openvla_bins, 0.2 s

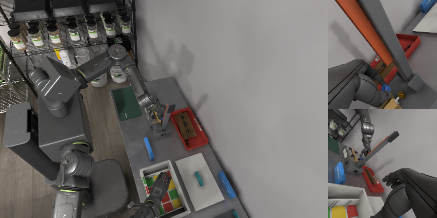R -23 343 912, 11 20 97, 37 -92 15, 81, tips 13 -11 103, 18 89 104, 3 89 105, -11 90 102, -24 88 86. L -10 56 1217, -7 59 81, -98 9 -15, 3, tips 12 -29 104, 13 -51 106, 6 -38 52, -9 -36 47, -18 -35 43. Base. Camera 1978, 7 -59 -80

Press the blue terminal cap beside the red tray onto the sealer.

128 128 128 128 128 128 255 128 128 128 128 128 128 128 128 128 128 128 128 128 128 128 127 135 132 128 128 127 0 128 128 128 128 128 128 128 128 128 128 128 128 128 128 128 128 128 128
